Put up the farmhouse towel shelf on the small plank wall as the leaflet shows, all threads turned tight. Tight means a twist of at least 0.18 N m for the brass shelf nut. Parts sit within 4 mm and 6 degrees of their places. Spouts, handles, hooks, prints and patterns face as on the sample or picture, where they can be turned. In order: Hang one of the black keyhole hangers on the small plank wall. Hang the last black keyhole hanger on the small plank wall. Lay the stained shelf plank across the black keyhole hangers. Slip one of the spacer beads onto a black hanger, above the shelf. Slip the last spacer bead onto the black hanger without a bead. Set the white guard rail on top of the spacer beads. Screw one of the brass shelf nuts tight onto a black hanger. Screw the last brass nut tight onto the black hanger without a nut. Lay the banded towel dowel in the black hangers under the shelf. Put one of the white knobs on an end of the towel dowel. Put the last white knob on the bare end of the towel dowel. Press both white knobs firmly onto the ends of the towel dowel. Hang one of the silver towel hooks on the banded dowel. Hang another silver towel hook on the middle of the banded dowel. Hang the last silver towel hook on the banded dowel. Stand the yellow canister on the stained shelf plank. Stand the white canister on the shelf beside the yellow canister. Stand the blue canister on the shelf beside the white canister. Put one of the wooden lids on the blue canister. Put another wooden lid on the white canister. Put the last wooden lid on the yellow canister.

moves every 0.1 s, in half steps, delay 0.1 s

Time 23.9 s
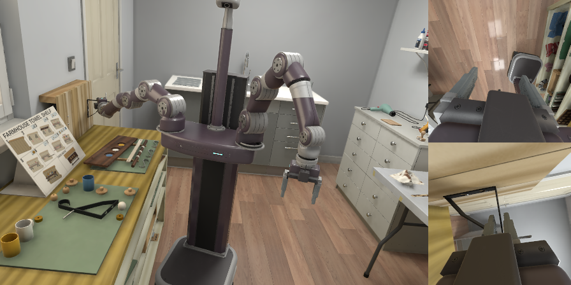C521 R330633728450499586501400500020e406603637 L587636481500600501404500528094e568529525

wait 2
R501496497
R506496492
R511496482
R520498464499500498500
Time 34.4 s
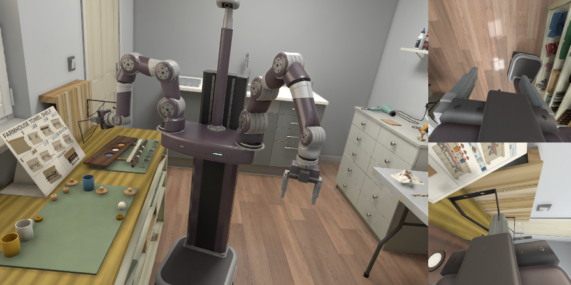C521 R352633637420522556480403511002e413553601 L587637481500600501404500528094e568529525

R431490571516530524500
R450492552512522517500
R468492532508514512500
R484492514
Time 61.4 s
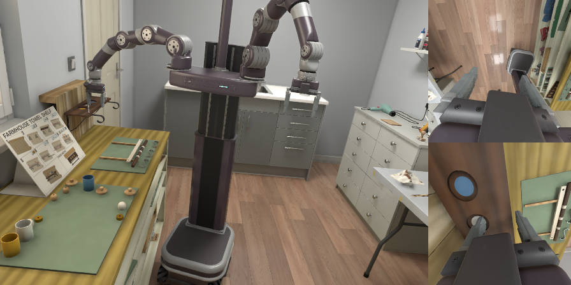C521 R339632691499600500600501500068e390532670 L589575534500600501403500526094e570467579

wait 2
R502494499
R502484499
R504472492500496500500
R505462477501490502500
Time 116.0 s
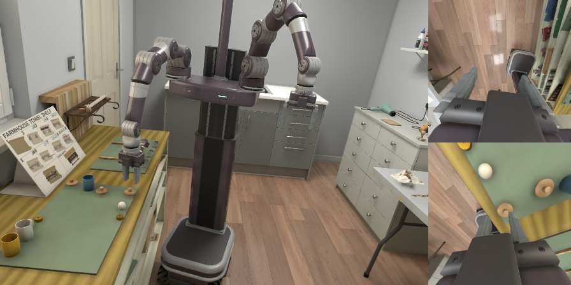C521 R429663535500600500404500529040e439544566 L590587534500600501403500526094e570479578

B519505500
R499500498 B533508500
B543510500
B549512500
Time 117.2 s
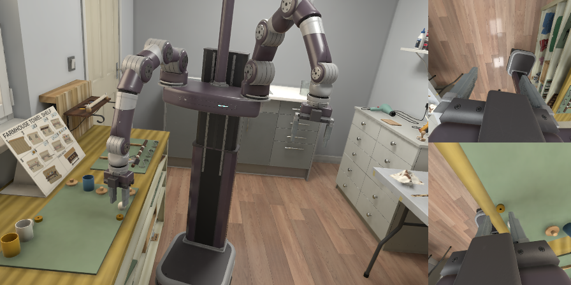C521 R428664494500600500404500530040e437544525 L589588492500600501403500526094e569479538

hold
hold
hold
hold
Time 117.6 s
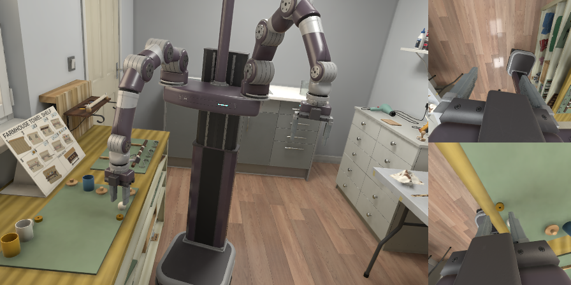C521 R428663495500600499404500529040e438544526 L589587493500600501403500526094e569479538

hold
L501496508
hold
R499504503
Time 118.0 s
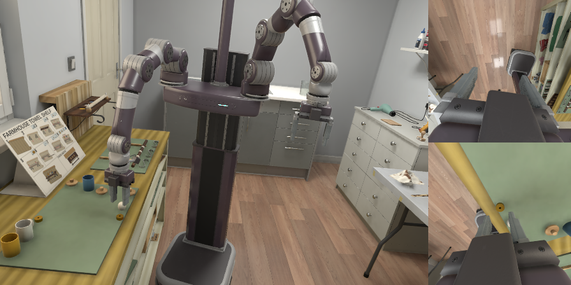C521 R428663495500600499404500529040e438544526 L589587493500600501403500526094e569479538

R499528503
R500550506
R500560506
R499558504
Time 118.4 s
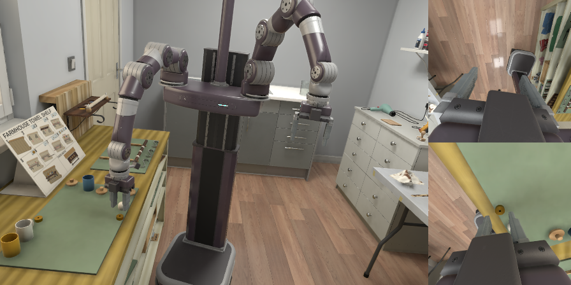C521 R429671495500600500404500529040e438550526 L589587493500600501403500526094e569479538

R499544503
R498530501
R498518501
R501508502
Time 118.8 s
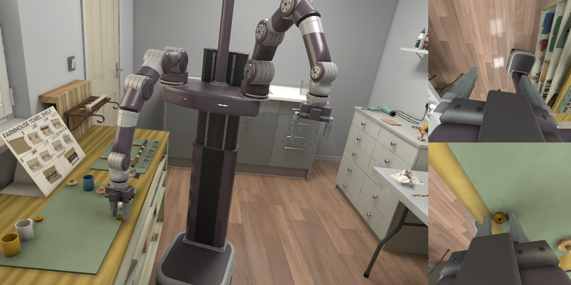C521 R428680495500600500404500529040e438561527 L589587493500600501403500526094e569479538

hold
hold
R499498503500500500460
hold
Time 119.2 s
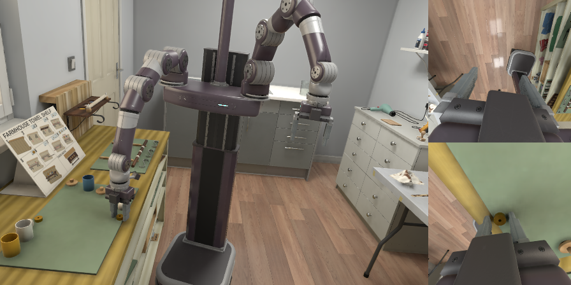C521 R428681495500600499404500529040e438563527 L589587493500600501403500526094e569479538

hold
hold
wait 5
R500490500
R500478500
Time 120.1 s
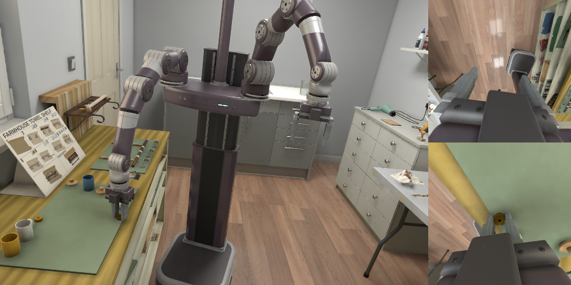C521 R428681496500600500404500529026e438563527 L589587493500600501403500526094e569479538

R496462512500496500500
R486448528500486500500
R471444554502474499500
R459450579502460499500
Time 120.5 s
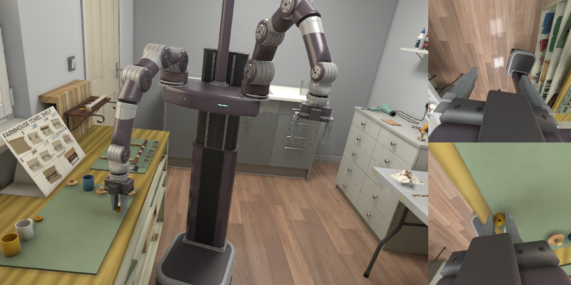C521 R426672499500600499402500522026e436553527 L589587493500600501403500526094e569479538

R452458596502452499500
R447460602502450499500
R446460604502452499500
R448462604503454501500
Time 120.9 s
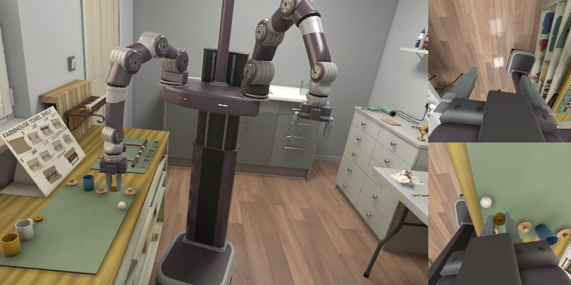C521 R415663519500600499401500487026e425539533 L589587493500600501403500526094e569479538

R448460604501456502500
R448460604502458499500
R447460600502460499500
R445460600502460499500
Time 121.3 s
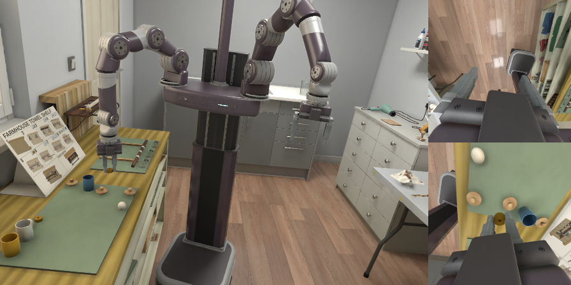C521 R404655542500600499410500456026e411529546 L589587493500600501403500526094e569479538

R444460603502462499500 L501498502
R444460603503464501500
R444458603503464501500
R445458602502464499500
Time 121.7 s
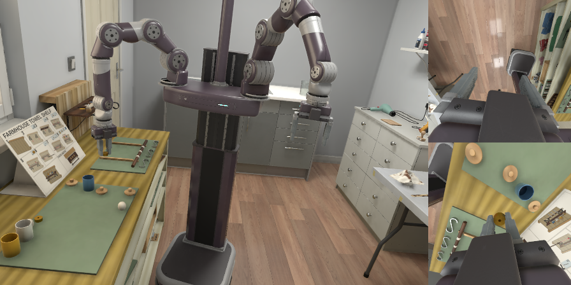C521 R392646564500600500426500433026e401521566 L588587493500600501403500526094e569479537

R445460602502462499500
R446460604503462501500e469466590 Le500502500
R444460605503462501500e482466592 Le500502500
R446458604502464499500e497470592
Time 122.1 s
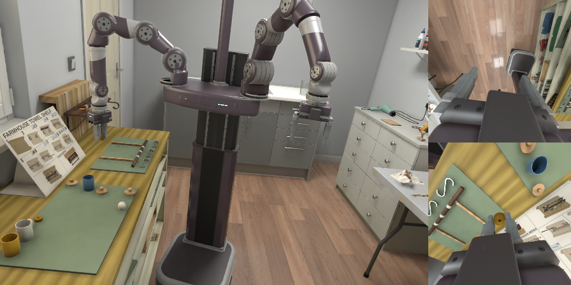C521 R380637586499600500447500415026e391512585 L588587493500600501403500526094e569480537

R443456607499480498500
R446458604500508500500
R446458604500522500500
R446458604502526499500
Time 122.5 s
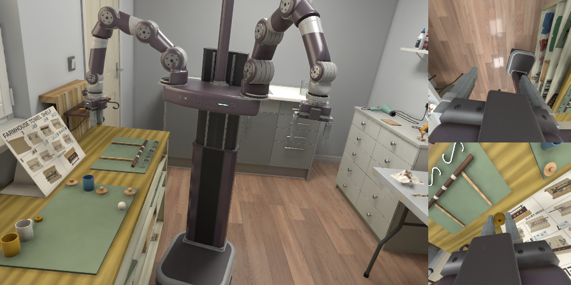C521 R369629608500600500452500412026e391507604 L588587493500600501403500526094e569480538

R447460602503526501500
R447460602503524501500
R448458604502522499500
R447458602500522500500
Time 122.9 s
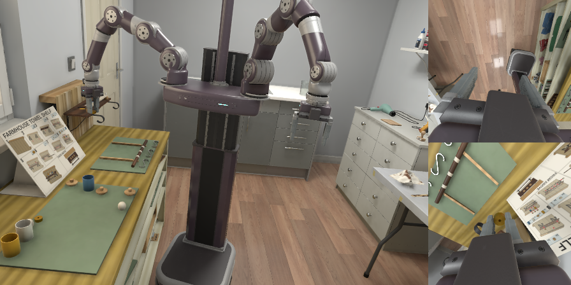C521 R357620630500600500437500422026e393505618 L588587493500600501403500526094e569480538

R450464597501520502500
R456472588501516502500
R469490565502510499500
R485510532
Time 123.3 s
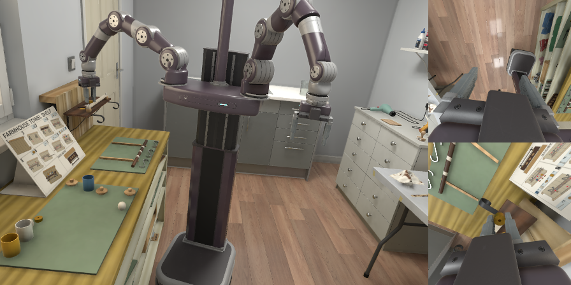C521 R346613650500600499427500431026e394510628 L588587493500600501403500526094e569480538

R496516508501502502500
hold
hold
hold
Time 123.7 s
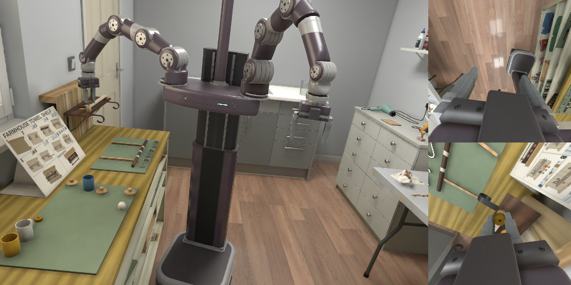C521 R345616652500600500426500432026e393514631 L588587493500600501403500526094e569480538

hold
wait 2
R503498497
hold
R503496497
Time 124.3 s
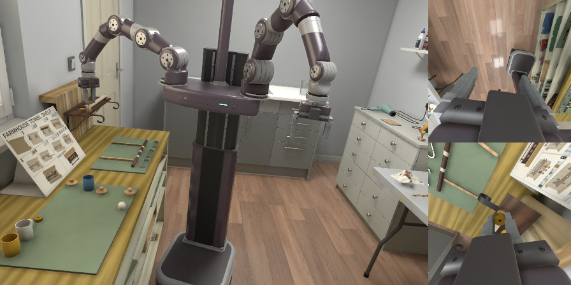C521 R345616652500600500426500432026e393514631 L588587493500600501403500526094e569480538

hold
hold
hold
R500498500
R499498503
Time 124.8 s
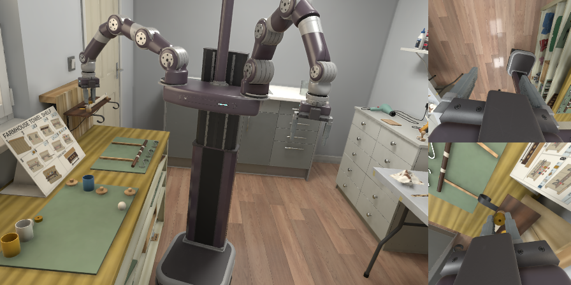C521 R345616652500600500426500432026e393513630 L588587493500600501403500526094e569480538

R499498503
R497500505
R496502506
R496502506
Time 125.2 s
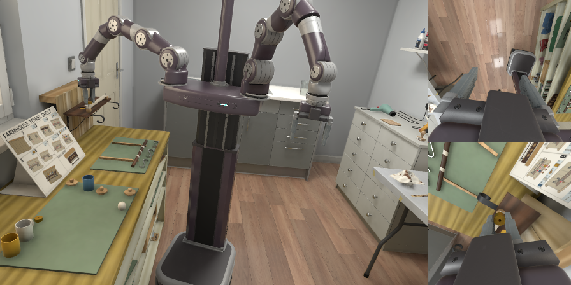C521 R344616653500600499426500432026e393515631 L588587493500600501403500526094e569480538

R494500506
R496500508500498500500
R496500508
R496502506
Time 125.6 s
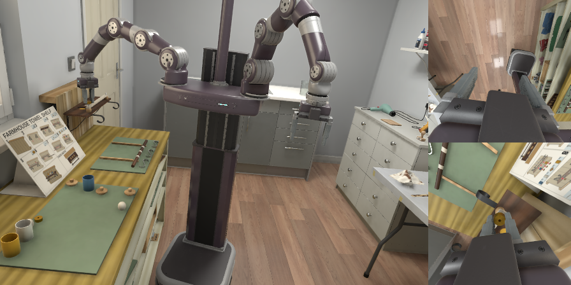C521 R343617654500600499427500432026e392517632 L588587493500600501403500526094e569480538

R497502503
R500504500
R500506500
R502506499
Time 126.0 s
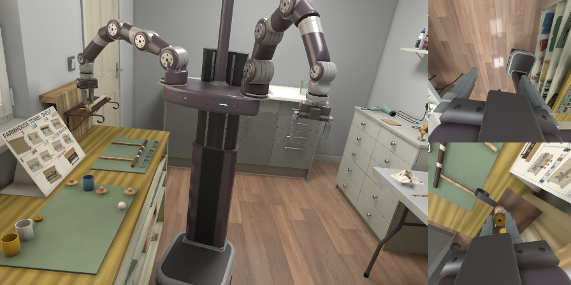C521 R342618655500600499427500432026e392519632 L588587493500600501403500526094e569480538

R502504499
R502504499
R502504499
R502506499
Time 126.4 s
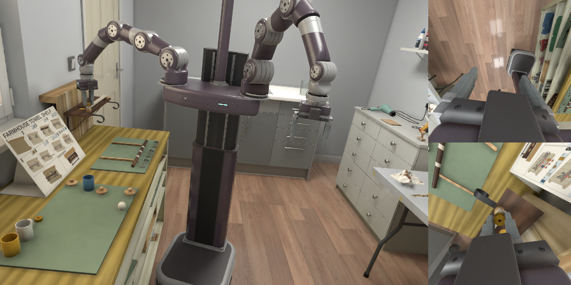C521 R342620655500600499427500432026e391520632 L588587493500600501403500526094e569480538

R502506499
R502498499
hold
hold
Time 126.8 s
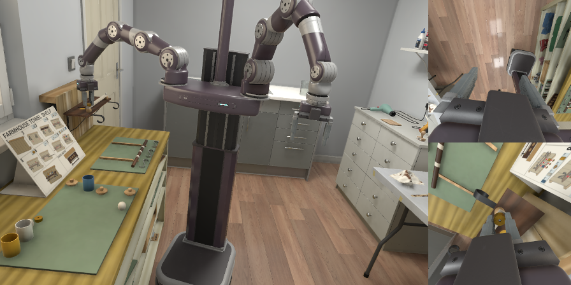C521 R342620655500600499427500432026e391521632 L588587493500600501403500526094e569480538

hold
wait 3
R500498500502528499500
R500498500502572499500
R502500499503598501500
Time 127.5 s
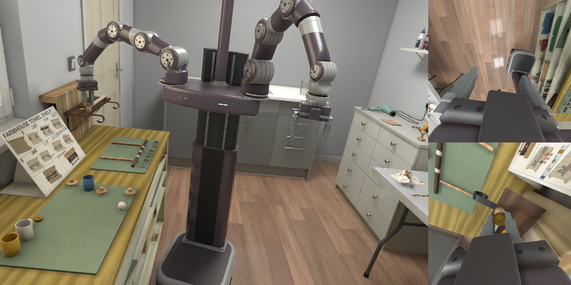C521 R342620655500600500417500445026e391521632 L588587493500600501403500526094e569480538

R502500499500606500500
R500500500500608500500
R500502500500608500500
R500502500501608497500
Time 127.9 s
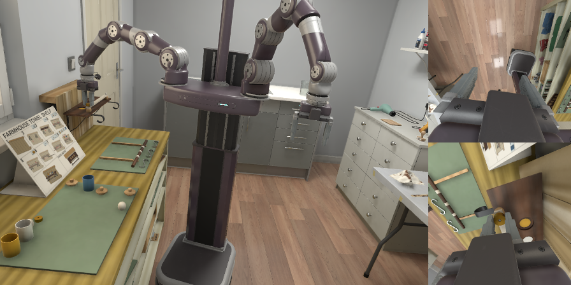C521 R342620655499600500402499522026e391521632 L589587493500600501403500526094e569480538

R500502500501606497500
R499500498499606498500
R497500499500608500500
R497500499500608500500
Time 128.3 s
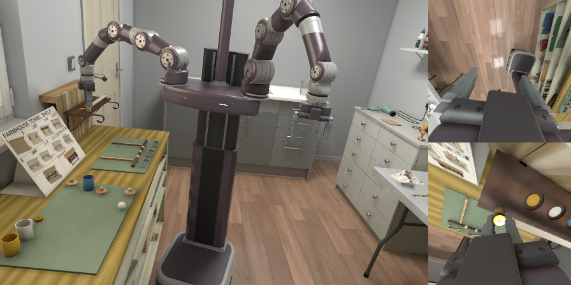C521 R342620655500600500449500586026e391521632 L589587493500600501403500526094e569480538

R500502500500608500500
R498500501500606500500
R498500501500606500500
R498500501502608499500
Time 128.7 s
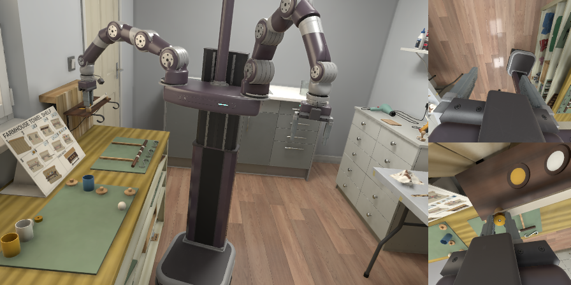C521 R342620655500600500528500596026e391521632 L589587493500600501403500526094e569480538

R498500501502608499500
R500502500500606500500
R500500500500608500500
R500500500502606499500
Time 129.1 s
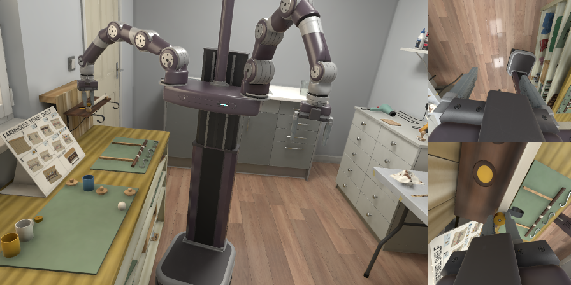C521 R342620655500600499589501546026e391521632 L589587493500600501403500526094e569480538

R500500500502608499500
R500502500502608499500
R502500499500606500500
R502500499499606498500
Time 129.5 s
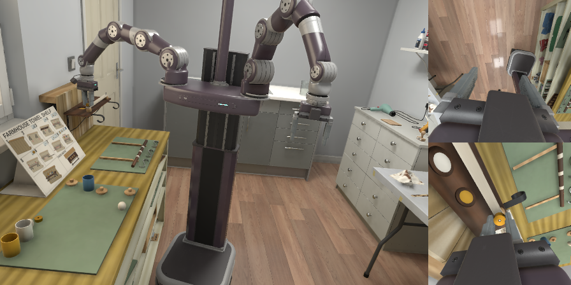C521 R342620655499600500594501466026e391521632 L589587493500600501403500526094e569480538

R500500500499608498500
R502500499501608497500
R502500499502608499500
R502500499500608500500
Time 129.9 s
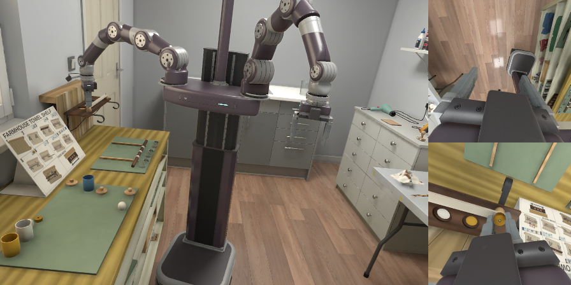C521 R342621655500600500540500408026e391521632 L588587493500600501403500526094e569480538

R502500499500606500500
R502500499502580499500
R502500499502536499500
hold
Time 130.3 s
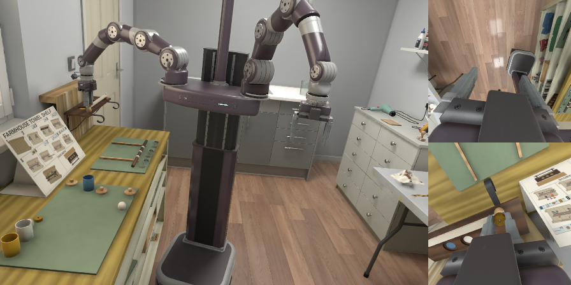C521 R342621655500600500476500403026e391522632 L588587493500600501403500526094e569480538

hold
R502500499500498500511
hold
hold
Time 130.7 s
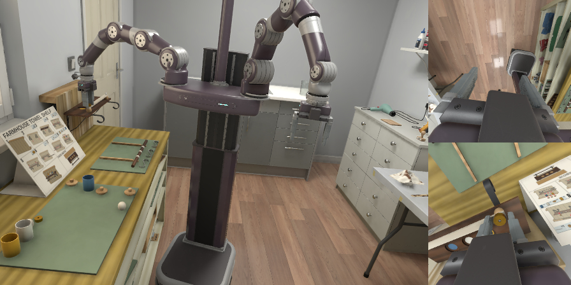C521 R342621655500600500475500403037e391522632 L588587493500600501403500526094e569480538

hold
R502496499500490500500
R502496499500450500500
R502498499501410502500
